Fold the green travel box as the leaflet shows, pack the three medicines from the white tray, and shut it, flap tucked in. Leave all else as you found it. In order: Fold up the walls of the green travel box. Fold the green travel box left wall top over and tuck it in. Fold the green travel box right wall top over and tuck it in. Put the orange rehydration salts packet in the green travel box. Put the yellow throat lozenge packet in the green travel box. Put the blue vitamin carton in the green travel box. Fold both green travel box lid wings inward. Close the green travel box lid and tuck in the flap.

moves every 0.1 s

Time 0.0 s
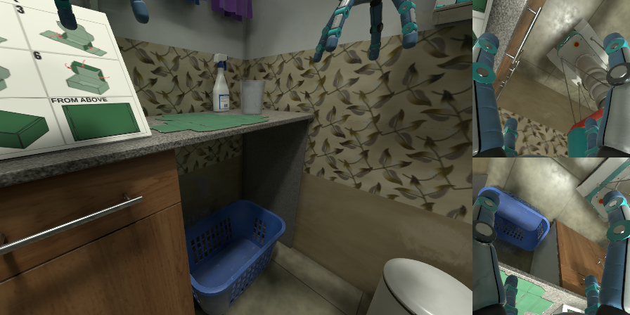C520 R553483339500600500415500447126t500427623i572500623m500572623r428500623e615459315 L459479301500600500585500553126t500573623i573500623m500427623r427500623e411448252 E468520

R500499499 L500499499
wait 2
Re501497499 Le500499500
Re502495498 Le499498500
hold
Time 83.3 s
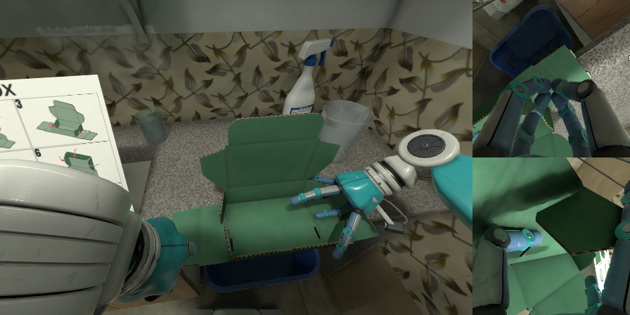C544 R543590297430571491429430498082t500478620i588500615m500573623r412500615e585545230 L477574271500597526403506478005t500509623i509500624m500491624r491500623e404529262 E500545

Rt500464504
hold
Rt500496503i499500500
Rt500495504i488500507
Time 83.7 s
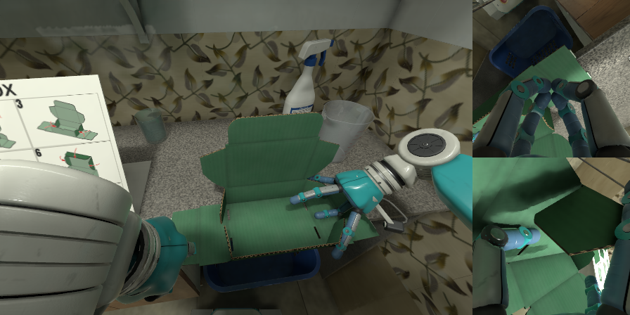C544 R543589297430571491429429497084t500476620i588500615m500573623r412500615e585545230 L477574271500597526403506478005t500509623i509500624m500491624r491500623e405529262 E500545

Rt500494505
Rt500487506i491500505
Rt500479507i496501502r504500503
Rt500472506i499501500
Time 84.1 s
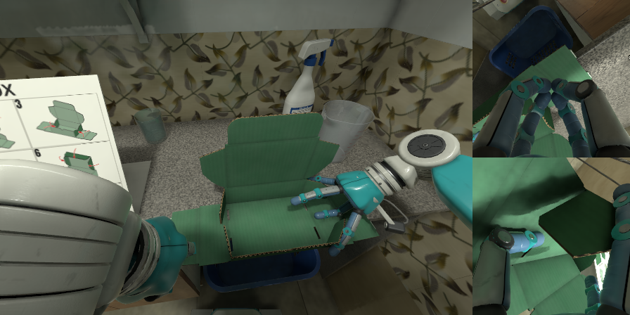C544 R543590297430571491429430498079t500480621i580500619m500573623r413500615e585545230 L477574271500597526403506478005t500509623i509500624m500491624r491500623e404529262 E500545

Rt500466504i500502500
Rt500467504i495500502r499500499
hold
hold
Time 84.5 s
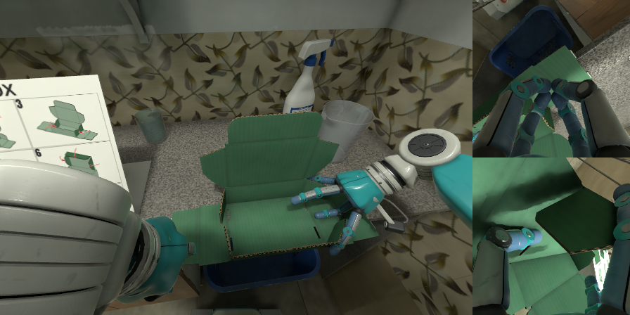C544 R543589297430571491429430497082t500477622i580500619m500573623r414500616e585545230 L477574271500597526403506478005t500509623i509500624m500491624r491500623e404529262 E500545

Rt500492501
Rt500490501
Rt500486502
Rt500480504
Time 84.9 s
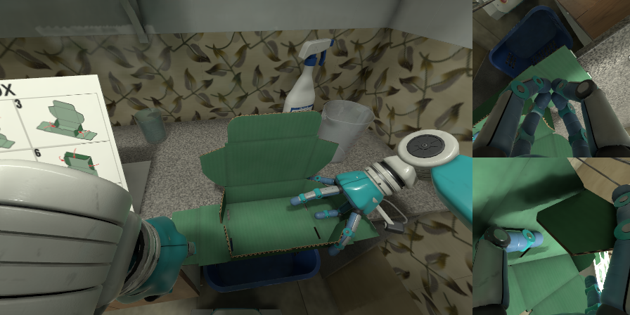C544 R543590296430571490429430497080t500479619i579500619m500573623r412500615e585545230 L477574271500597526403506478005t500509623i509500624m500491624r491500623e404529262 E500545

Rt500475505
Rt500470506i491500504
Rt500470506i489500504
Rt500469505
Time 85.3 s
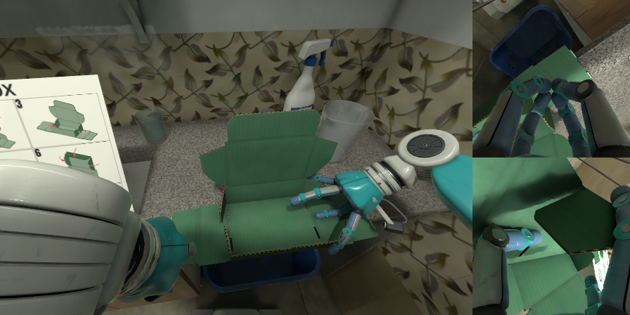C544 R543590297430571490429429497082t500477620i578500620m500573623r412500615e585545230 L477574271500597526403506478005t500509623i509500624m500491624r491500623e404529262 E500545

Rt500468505
Rt500468505
hold
Rt500467504
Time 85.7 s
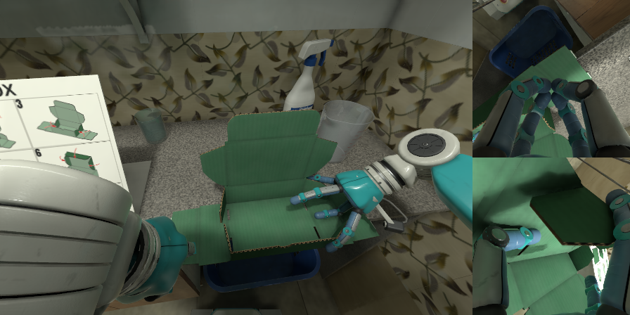C544 R543589297430571490429429497083t500476621i574500621m500573623r412500615e585545230 L477574271500597526403506478005t500509623i509500624m500491624r491500623e405529262 E500545

hold
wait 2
Rt500495503r509500506
Rt500493503r513500507
Rt500491504r512500507
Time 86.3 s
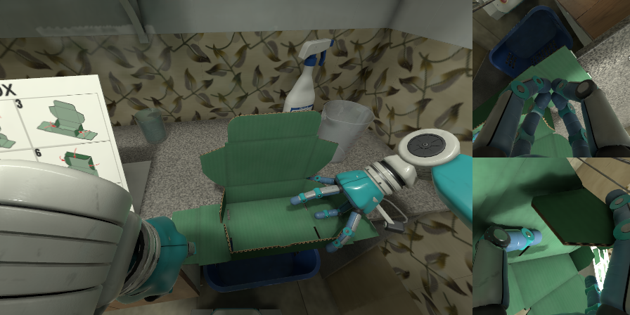C544 R543590297430571490429430497081t500479621i574500621m500573623r417500618e585545230 L477574271500597526403506478005t500509623i509500624m500491624r491500623e404529262 E500545

Rt500485505i492500503r507500504
Rt500479506i489501503r500500501
Rt500473506r498500499
Rt500467505i492500502r503500501
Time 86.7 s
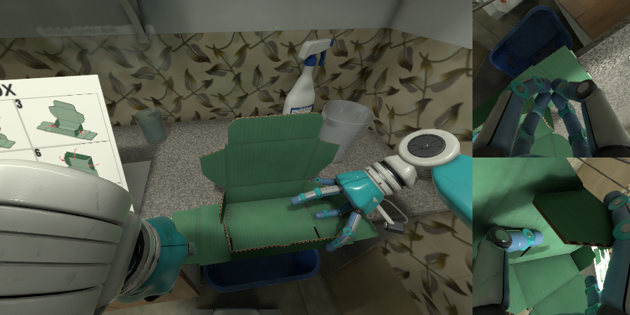C544 R543590297430571491429430498080t500479621i572500622m500573623r421500620e585545230 L477574271500597526403506478005t500509623i509500624m500491624r491500623e404529262 E500545

hold
hold
Rt500496500
Rt500497499
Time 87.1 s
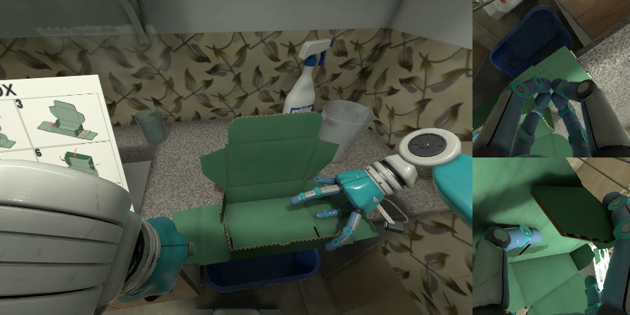C544 R543589297430571491429430497082t500477621i571500622m500573623r424500621e585545230 L477574271500597526403506478005t500509623i509500624m500491624r491500623e405529262 E500545

Rt500497497
Rt500495498 Li501500500m500499500r499500500
Rt500491500 Lt500509503i511500504m500491503r488500504
Rt500487504 Lt500530506i539500506m500470506r459500506
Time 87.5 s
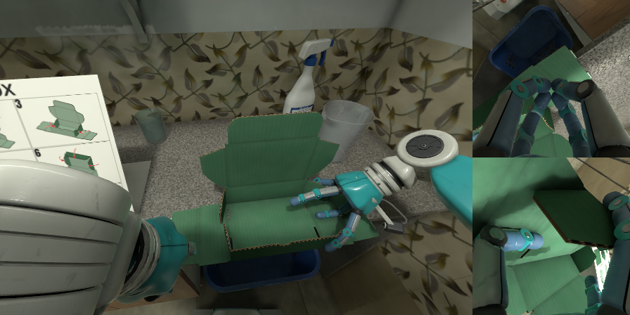C544 R543590296431571490429430498079t500480616i572500621m500573623r424500621e585545230 L477574271500597526403506478008t500511624i511500624m500489624r489500624e404529262 E500545

Lt500548504i571500495m500450503r436500499
Lt500550498i570500487m500446497r430500487
Rt500491509 Lt500538494i550500483m500459494r451500484
Rt500494509 Li525500486m500477494r474500486
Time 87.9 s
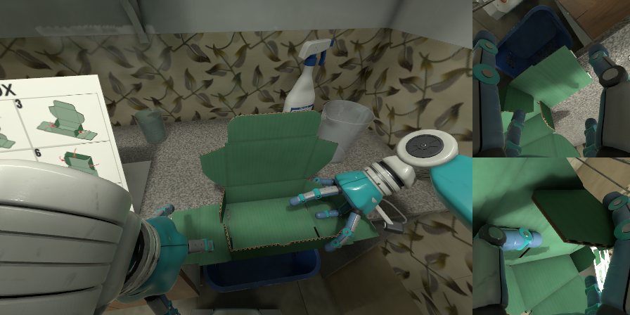C544 R543590297431571490429430498081t500478618i571500621m500573623r424500621e585545230 L477574271500597526403506478114t500564626i582500619m500437626r420500620e404529262 E500545

Rt500495508 Li510500492r489500492
Rt500488508i493500502 Li507500495r491500493
Rt500482506i492500502 Lr492500494
Rt500476503 L500499500500501500500t500496500i508500493m500504500
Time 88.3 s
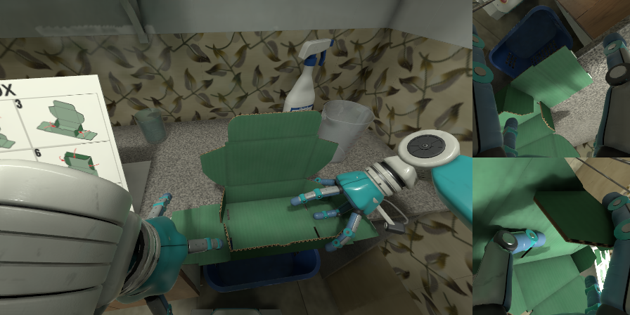C544 R543590296431571491429430498077t500482622i571500622m500573623r424500621e585545230 L477574271500597526403506478126t500573623i590500614m500427623r406500611e404529262 E500545

L499500500500504502500t500488500m500512500
L497500500501507504500
L497500500501509504500t500490499m500510499
L497500499501509504500t500493499m500510499
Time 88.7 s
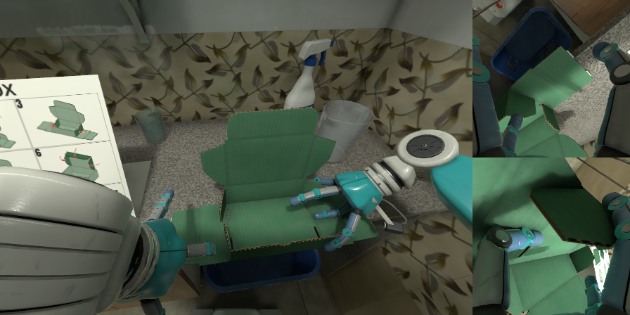C544 R542590296430571490429430497080t500479620i571500621m500573623r424500621e585545230 L476575271498596527401502488108t500561623i593500612m500439623r404500608e405528264 E500545

L497500499501509505500t500494500m500511500
L497500500502509505500t500495500m500512500
L497500499501509504500t500494500m500512500
L497500499501509504500t500493500m500512500
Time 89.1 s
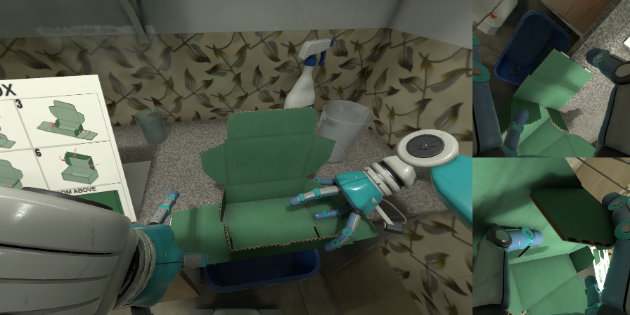C544 R542590296430571490429430497080t500479620i571500621m500573623r424500621e585545230 L474575270496595530400495502088t500554623i593500612m500452623r404500608e405526266 E500545

L497500500501509504500t500492500m500512500
L498500500501509504500t500492500m500512500
L498500499501509505500t500492500m500511500
L497500499501509505500t500493500m500505500
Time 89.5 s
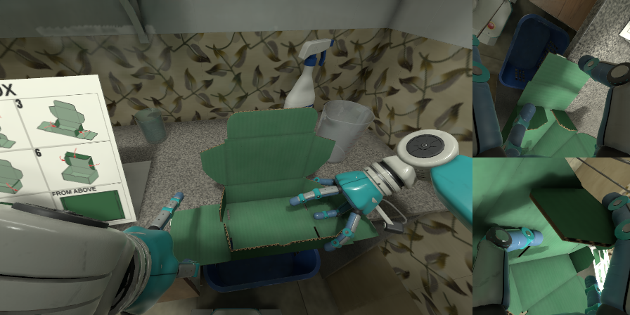C544 R542590296430571490429430497080t500479620i571500621m500573623r424500621e585545230 L473576270494594532402488516065t500544623i593500612m500465623r404500608e405524269 E500545

L497500499501509504500t500489500m500505500
L497500500501509504500t500488500
L497500500501509504500t500497499i503500497m500507498
L497500500501509504500t500487496i501500499m500521492r502500502
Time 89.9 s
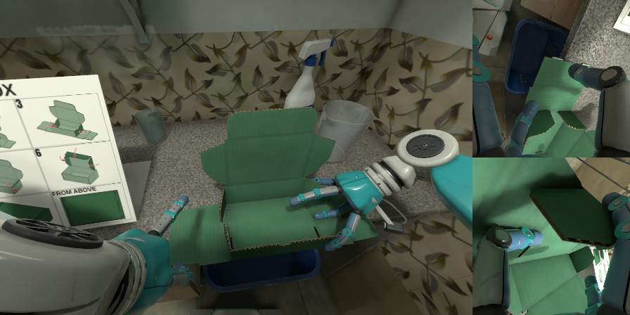C544 R542590296430571490429430497080t500479620i571500621m500573623r424500621e585545230 L471576270493593535406482529049t500533623i593500611m500470623r404500608e405522271 E500545

L497500499501509504500t500496499i503500497m500504499r501500500
L498500499502509505500t500487497i502500498m500513496r502500502
L498501499502509505500t500502502i503500497m500489504r499500499
L497501499501509504500r497500497
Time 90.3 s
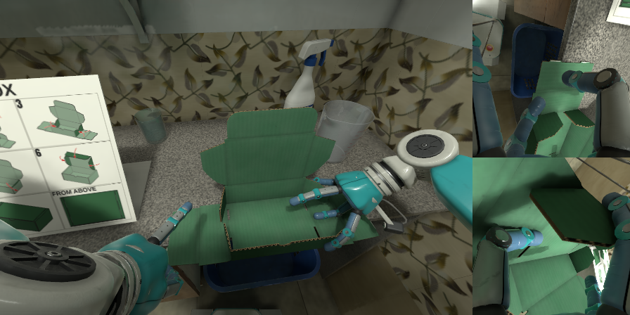C544 R542590296430571490429430497080t500479620i571500621m500573623r424500621e585545230 L470576269491592539412475541029t500524621i592500613m500482620r406500611e406521273 E500545

L497500500501509504500r497500497e502493508
L497500500501509504500t500503501
L498501500501509505500r498500498
L497503500501508505500
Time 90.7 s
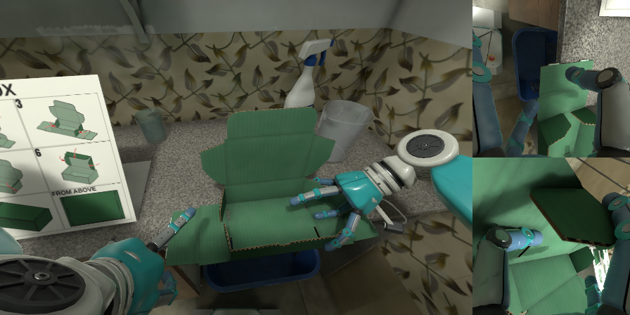C544 R542590296430571490429430497080t500479620i571500621m500573623r424500621e585545230 L468577269491590542421468552045t500529623i591500613m500471623r406500611e407518276 E500545

L498507501503507504500
L500512502504506503500
L501518504505506504500r498500498
L501522505506505504500
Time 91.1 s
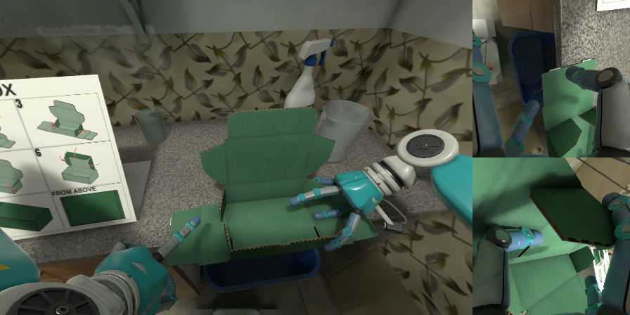C544 R542590296430571490429430497080t500479620i571500621m500573623r424500621e585545230 L468583270490587548429460558045t500530623i591500613m500471623r406500611e410519276 E500545

L501524505507504503500
L501524505508503503500r498500498
L500521508507502502500
L499515512505501502500
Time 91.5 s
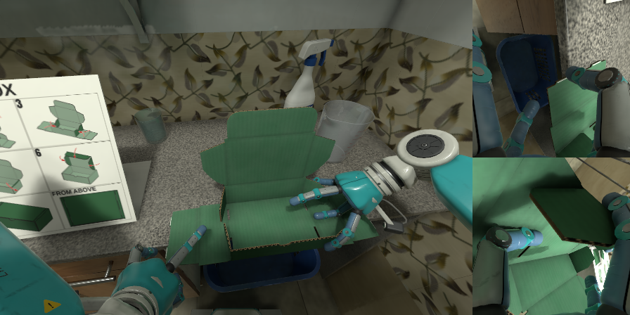C544 R542590296430571490429430497080t500479620i571500621m500573623r424500621e585545230 L468592272489582557433452556045t500530623i591500613m500471623r407500612e414523274 E500545

L498508516504500501500r498500498
L498501518503501500500
L498493515501502498500r498500498
L498487510500502496500r498500498
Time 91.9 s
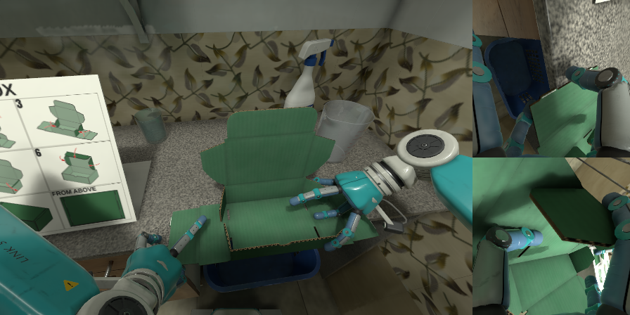C544 R542590296430571490429430497080t500479620i571500621m500573623r424500621e585545230 L467595279490578562434448554045t500530623i591500613m500471623r409500613e413521275 E500545

L499482505497503493500
L500479504495503491500e481480511
L501479503492502489500e479477510
L503480504490501487500r496500497
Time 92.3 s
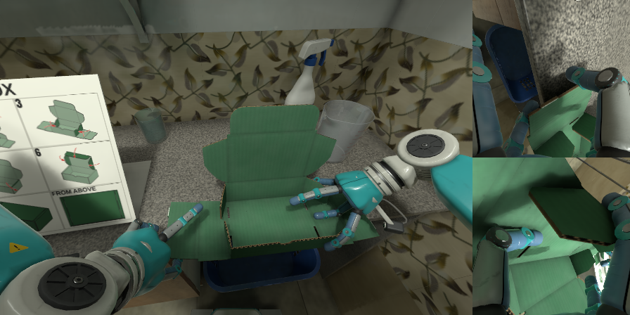C544 R542590296430571490429430497080t500479620i570500621m500573623r424500621e585545230 L468586281503583556430462561047t500530623i591500613m500470623r410500614e405513279 E500545

L506481504489499487500
Rt500492502 L509482504488497488500
Rt500490501 L511483504487496489500r497500497
Rt500487501r502500501 L511484504487495489500m500502500r497500497
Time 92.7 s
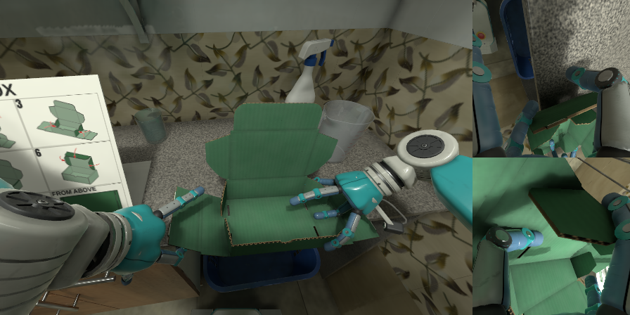C544 R543590296430571490429430498079t500480620i570500621m500573623r423500621e585545230 L471579282517590540423487563047t500530623i591500613m500469623r407500611e397505281 E500545

Rt500484501 L512485505487494489500r497500497
Rt500481502 L514487504487493490500r498500498
Rt500478504r504500502 L515489504487493491500
L515491504488493492500
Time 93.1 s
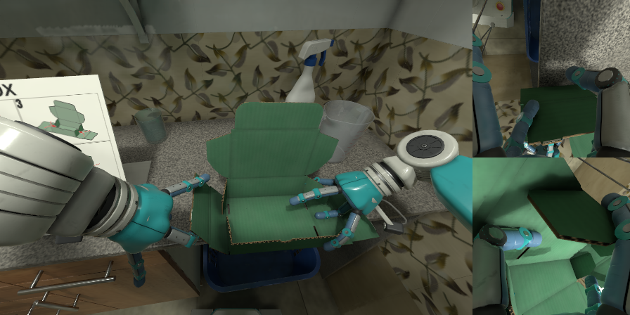C544 R542590296430571491429430498082t500477617i570500621m500573623r422500620e585545230 L477574283528593524417510555045t500530623i591500613m500471623r408500612e395500283 E500545

L509494503492495495500m500501499r498500498
Rt500495506 Lr497500498
Rt500494508 L501499501m500498500r497500497
Rt500493508 Lr497500497
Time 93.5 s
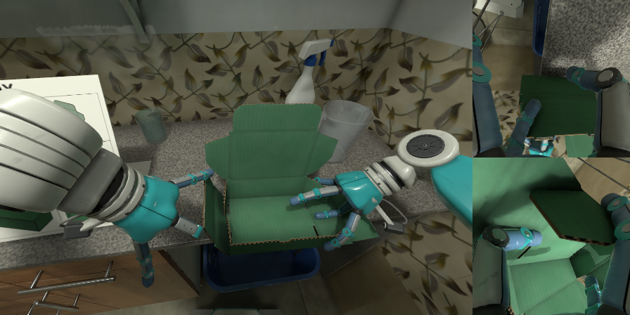C544 R543590297431572491428430498080t500479620i570500622m500573623r423500621e585545230 L480572283531593519416517551043t500530623i591500613m500473622r406500611e395499283 E500545

Rt500489508r502500501 Lm500497501r497500497
Rt500483506i493500502
Rt500478503 L504499500500497500500m500497500
L513496501500493500500m500498500
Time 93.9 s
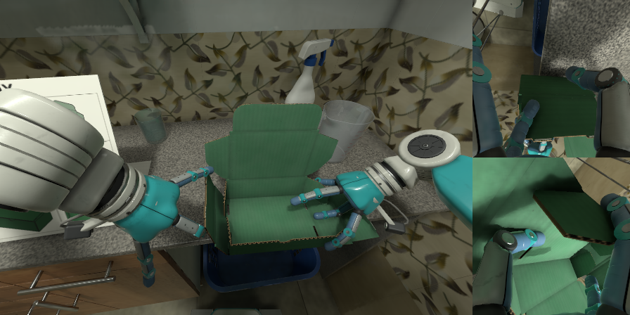C544 R543590296430571491429430498078t500481622i569500622m500573623r424500621e585545230 L480572283530593519415518549045t500530623i591500613m500471623r404500608e395500283 E500545

L520495501500490501500
L522496500501488503500
L521497500503486504500
L521498500504485504500
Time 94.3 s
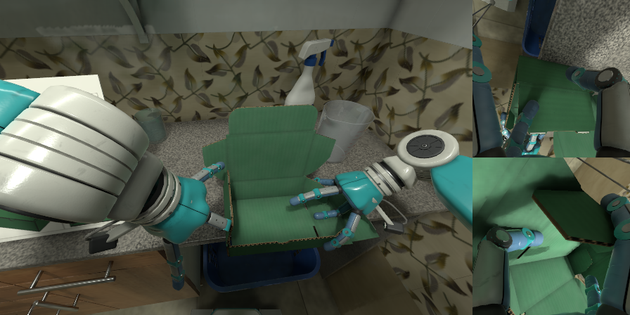C544 R543590296430571490429430498080t500479620i569500622m500573623r423500621e585545230 L489571284523594526407514534046t500530623i591500613m500470623r404500608e407506285 E500545

L520500499504485505500
L519503499504485506500
Rt500491502 L518506499504485506500
Rt500488502 L517508499505485505500m500497501
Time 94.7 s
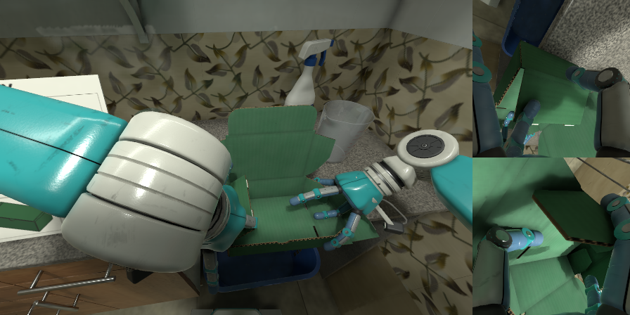C544 R543590296430571491429430498080t500479620i569500622m500573623r423500621e585545230 L497572283509593536401505512043t500530623i591500613m500473622r404500608e422514284 E500545

Rt500485501 L515509499505485504500m500495502
Rt500482502 L512512499503485503500m500494502
Rt500478502 L509515499503485501500m500493502
Rt500476504 L505518500503486498500m500492502e512512490
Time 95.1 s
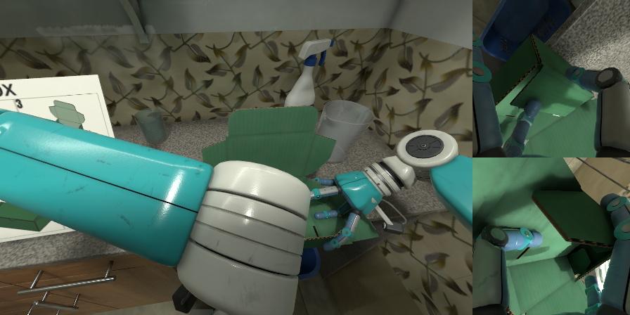C544 R542590296430571490429430498081t500478618i569500622m500573623r423500621e585545230 L502577283496591542401501489043t500530623i591500613m500473622r404500608e434520279 E500545

L502519501502488496500e504510491
L499519502500488495500m500492502
L496518503497488495500m500495502
L492517504494490495500m500498501
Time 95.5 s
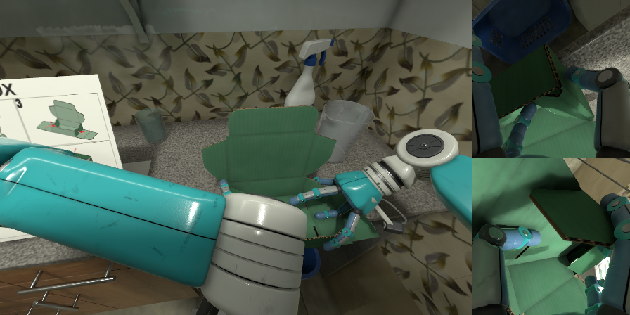C544 R542589296430571490429430498083t500477618i569500622m500573623r423500621e585545230 L502585283495591541405508470051t500530623i591500613m500465624r404500608e434525275 E500545

L492513504494493496500m500501501
L495506503m500504500
L497503502499499501500m500505500
Lm500507500
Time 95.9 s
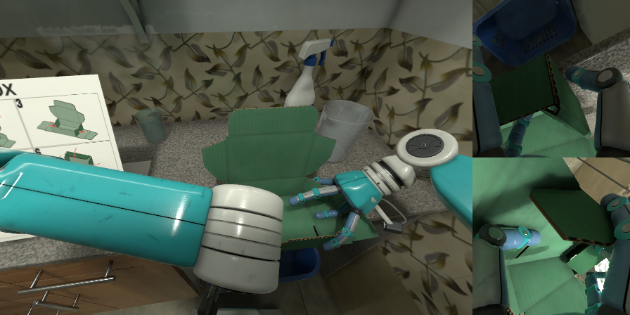C544 R542589297430571490429430498083t500476618i569500622m500573623r423500621e584545230 L500588284497593536407511464053t500530623i591500613m500463624r404500608e431526273 E500545

Lm500508499
L497502503499500502500t500492500i505500496m500503499
L497502505497501502500t500495499m500507498
L498501506495502503500t500495498i503500497m500512497r502500502
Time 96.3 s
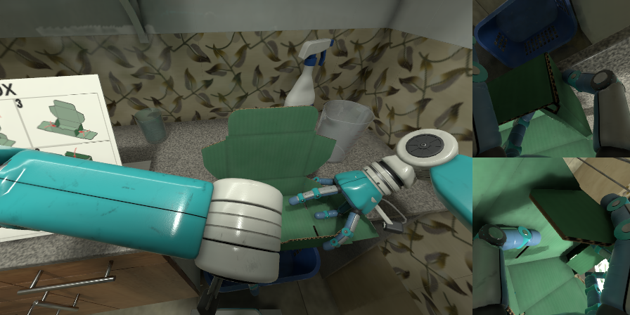C544 R542589297430571491429430498083t500476618i569500622m500573623r423500621e584545230 L501588284497594533407509465046t500524623i594500610m500465623r404500608e431526274 E500545

L498501507495502503500i501500499r503500503
L498502507496501503500t500499499i499500501r504500503
L498504506497500504500m500508499r504500503
L498506505
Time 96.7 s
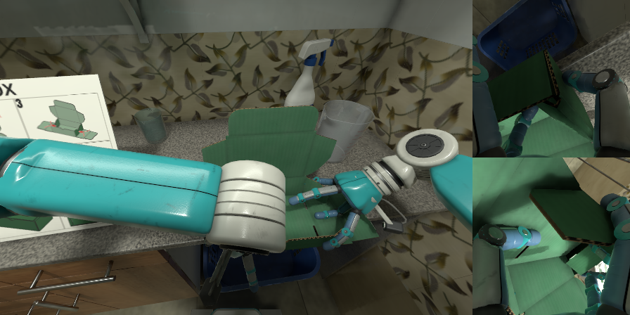C544 R542589297430571491429430498083t500476618i569500622m500573623r423500621e584545230 L501588286494596529406504466042t500525622i593500611m500470621r408500612e432525275 E500545

L498509504499499504500t500498499m500505500
L497510503
L497508503t500497499r502500502
Rt500496506 Lt500497499i499500500m500508498
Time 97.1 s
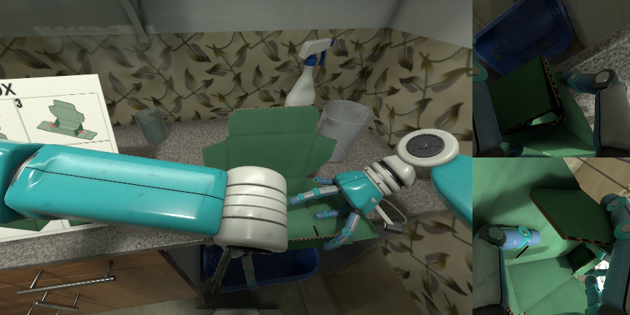C544 R542589296430571491429430498083t500476618i569500622m500573623r423500621e585545230 L500591286491595528406501465038t500523621i594500611m500472622r406500610e434525274 E500545

Rt500496507 L501499501500501501500t500496500i499500501m500509498
Rt500495508 Lt500495499m500510497r505500504
Rt500490507i493500502 Lt500494499i497500502m500510498
Rt500484506r504500502 Lt500492497i498500501m500510497
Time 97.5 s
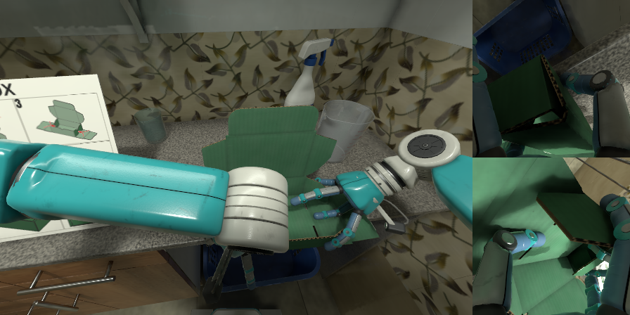C544 R543590296431571491428430498077t500482622i569500622m500573623r424500621e585545230 L500591287489595529407501464030t500521621i591500613m500477620r406500610e434525274 E500545

Rt500478503i492500502 Lt500491497m500510498r505500504
L502499499499502497500t500490496i497500502m500510497
L501499499500504495500m500510497
Rt500488501 L501499499500505494500t500489495i496500503m500510497
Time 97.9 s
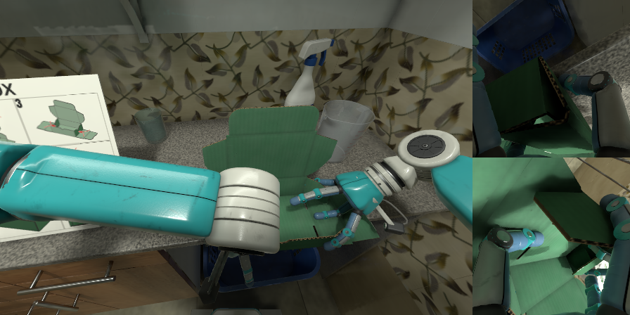C544 R543590296430571491429430498079t500480620i569500622m500573623r424500622e585545230 L499591287493595530407504465025t500518621i588500615m500480620r405500610e432525274 E500545

Rt500485501 L501498499500505493500m500511496
Rt500481501 L501498499500505493500t500489494i498500502m500513495
Rt500479502 L501498498500505493500t500488494i498500501m500514495
Rt500475503 L501498498500505493500t500488493i498500501r505500504
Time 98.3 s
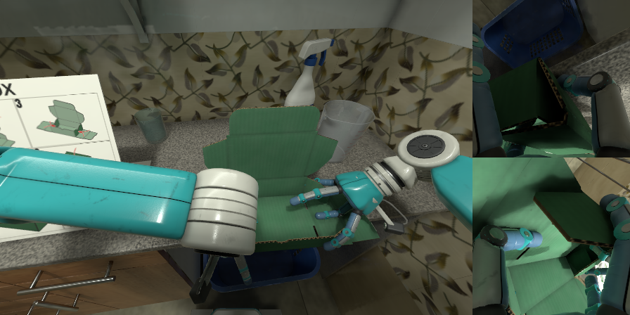C544 R543590296430571490429430498081t500478617i569500622m500573623r424500622e585545230 L499591287503595530407513466024t500518621i586500617m500480619r405500609e427526273 E500545

Rt500473505 L501497498500506493500t500487493i499500500m500515495
L500497498501506493500t500486492i498500501m500516494
L500497498501506493500
L501497498501506495500t500485491m500518492
